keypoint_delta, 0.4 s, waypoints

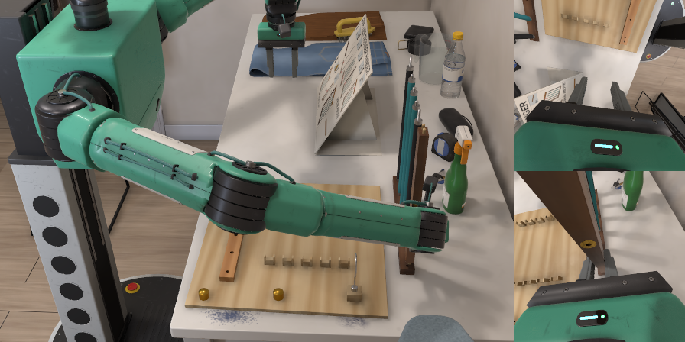R 290 889 1048, 10 64 76, 99 0 -12, 18. L 30 687 1430, 0 100 -1, -99 0 12, 46. Base. Camera 1757, -3 57 82, 100 5 0

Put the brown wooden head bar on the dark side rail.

R497509501518499498483499502 L500500500 B500500500
